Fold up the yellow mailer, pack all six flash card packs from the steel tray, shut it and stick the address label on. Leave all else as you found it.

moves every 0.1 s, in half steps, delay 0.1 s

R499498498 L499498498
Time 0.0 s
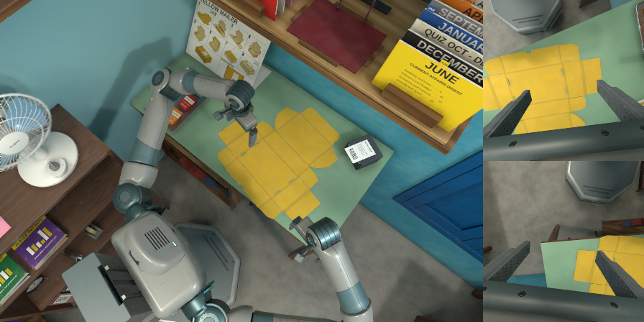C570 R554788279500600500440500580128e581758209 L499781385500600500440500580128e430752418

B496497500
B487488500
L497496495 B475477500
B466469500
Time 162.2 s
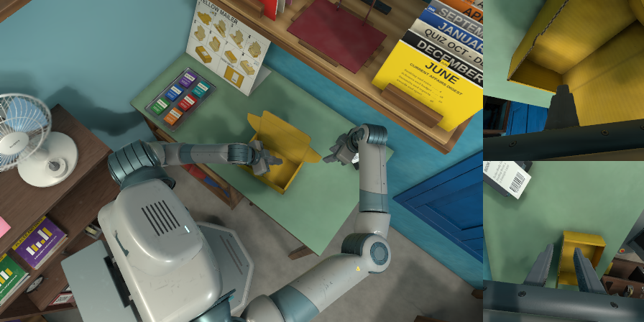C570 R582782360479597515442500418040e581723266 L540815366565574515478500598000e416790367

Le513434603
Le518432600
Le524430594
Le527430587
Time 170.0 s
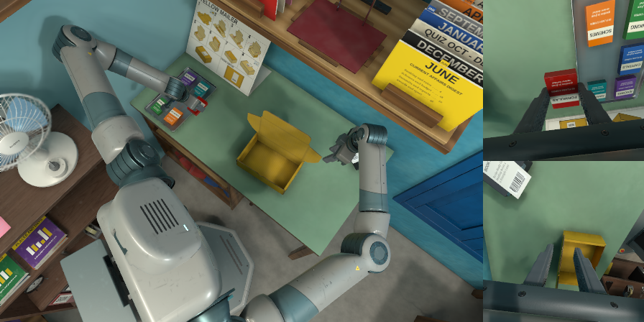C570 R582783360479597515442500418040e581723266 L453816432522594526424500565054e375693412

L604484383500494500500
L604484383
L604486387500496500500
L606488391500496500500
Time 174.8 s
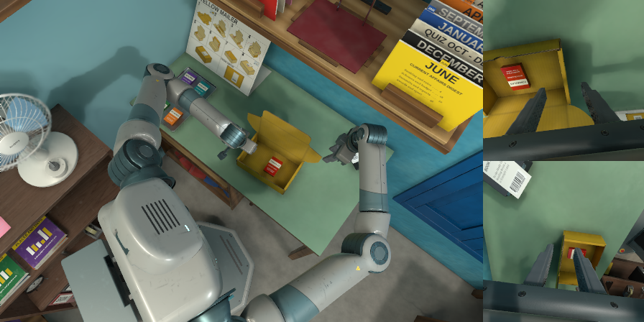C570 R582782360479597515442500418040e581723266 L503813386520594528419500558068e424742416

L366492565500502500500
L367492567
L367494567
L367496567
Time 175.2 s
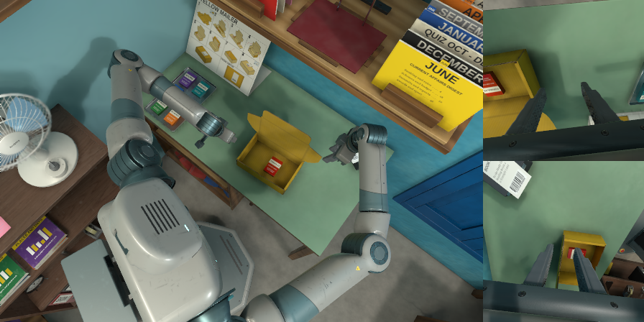C570 R582782360479597515442500418040e581723266 L482813397520594528419500559068e400726418

L368498569
L368498571500502500500
L368500571
L369500573
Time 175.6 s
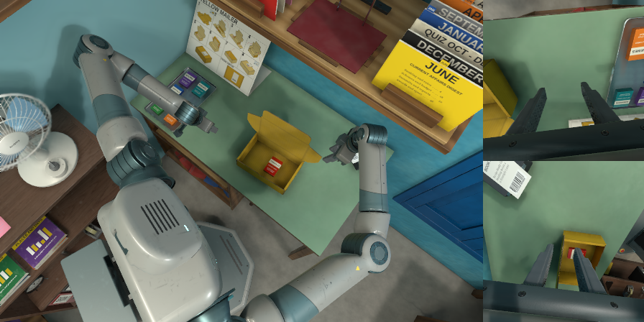C570 R582782360479597515442500418040e581723266 L462813409520594528419500559068e382706416

L368500571e443392465
L369504570e453408466
L369510570500502500500
L373522568
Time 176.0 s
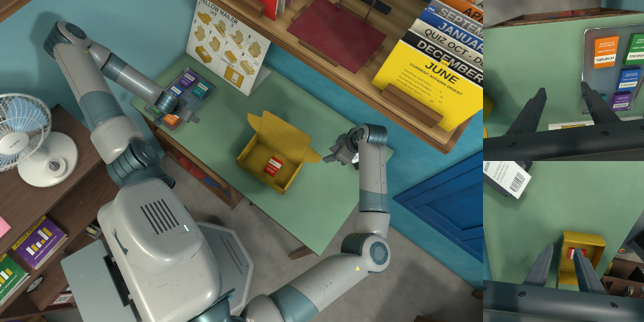C570 R582783360479597515442500418040e581723266 L442814421521594528420500560068e372688410

L376534566
L395544554
L418548542
L449536525501500502500
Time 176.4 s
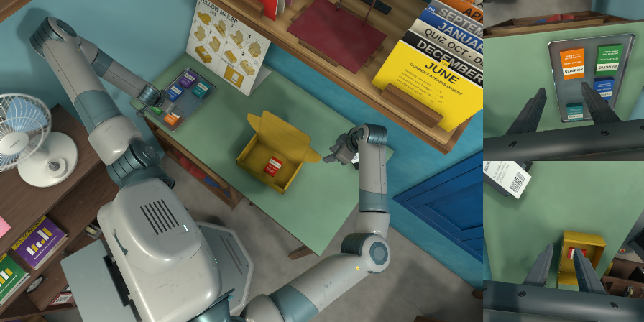C570 R582782360479597515442500418040e581723266 L424819431521594527420501560068e369681407

hold
hold
hold
hold
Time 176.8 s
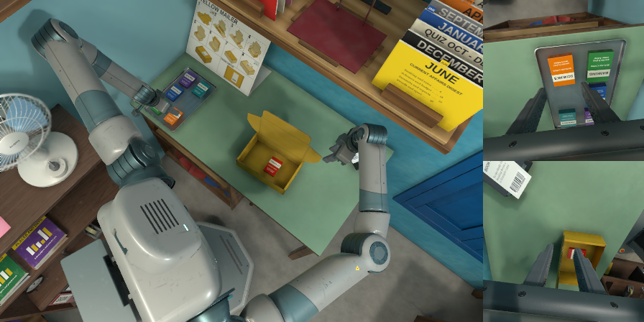C570 R582782360479597515442500418040e581723266 L419823434521594527420500561068e369683407

hold
L498534497
L498568497
L497594495
L497594495
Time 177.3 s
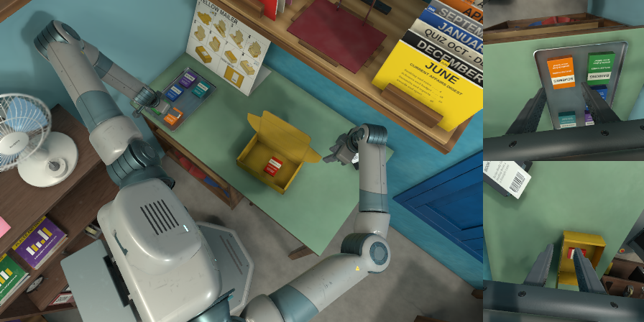C570 R582782360479597515442500418040e581723266 L419827434520594527420500560068e369686408

L497570495
L500542496
hold
hold
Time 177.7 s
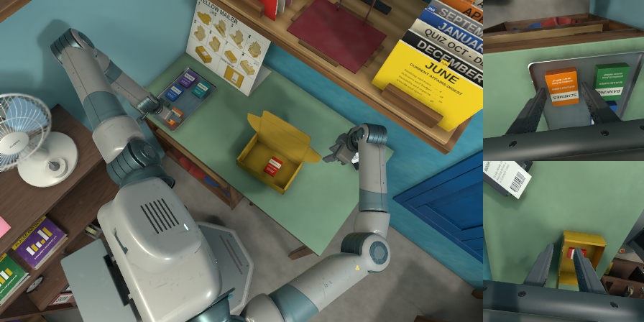C570 R582783360479597515442500418040e581723266 L419840434521594527420500560068e373697411

L499500498
L499498498500500500460
L499498498500500500460
L499500498500500500460
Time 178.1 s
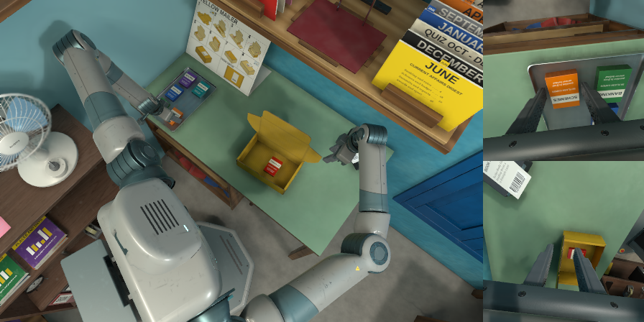C570 R582782360479597515442500418040e581723266 L419840434520594527420500560060e374698412

L499500498500500500490
L499500498500500500490
L499500498500500500490
L501492497
L506458494
L514418489
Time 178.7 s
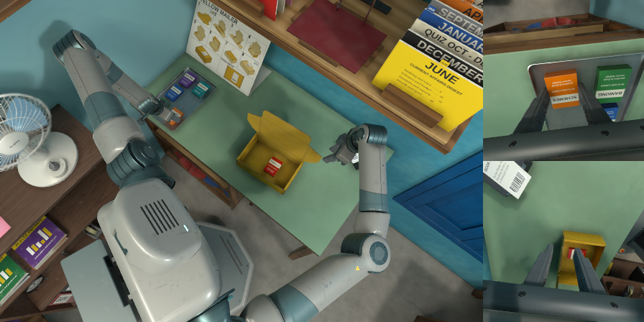C570 R582783360479597515442500418040e581723266 L419840434520594527420500560054e374698412

L531392478
L552386467
L574400453
L592420444500500500500
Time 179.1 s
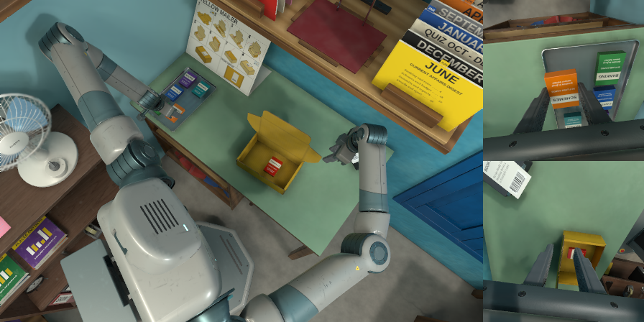C570 R582782360479597515442500418040e581723266 L424825431520594528420499560054e370688409

L604442437
L616458432
L620472427500498500500
L623480425
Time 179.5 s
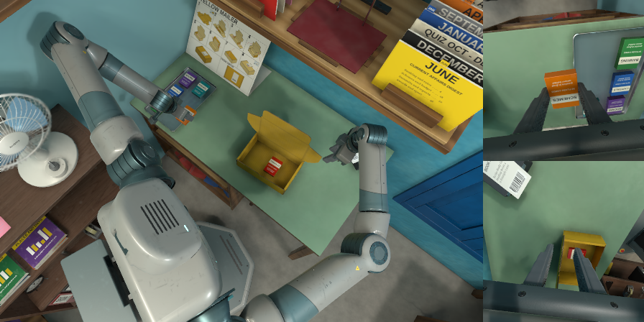C570 R582783360479597515442500418040e581723266 L441816421520594528420499560054e371687410

L626484426
L627486425
L627488425
L628488426e597612531
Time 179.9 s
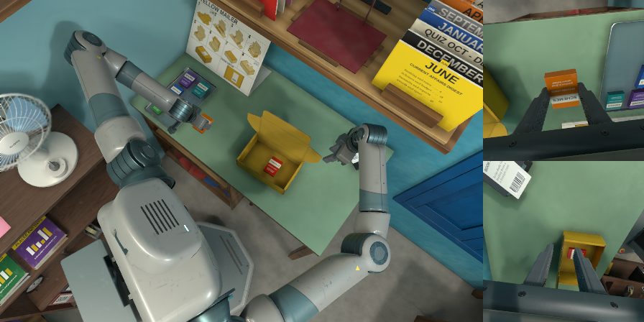C570 R582782360479597515442500418040e581723266 L460814410519594528420499559054e379701414

L628490426499498498500
L631490430
L630494432
L631496434502500499500
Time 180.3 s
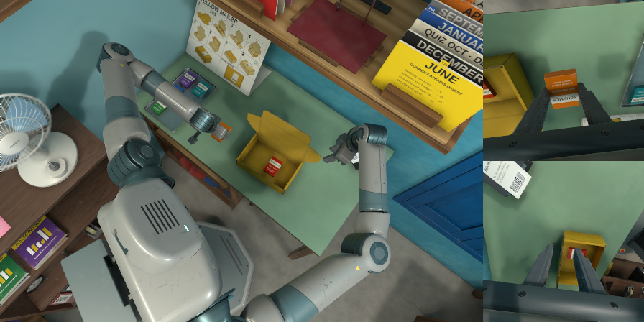C570 R582782360479597515442500418040e581723266 L480813398520594527419500559054e395719419

L633500437
L634502439502498499500e653588491
L634504442
L630506444
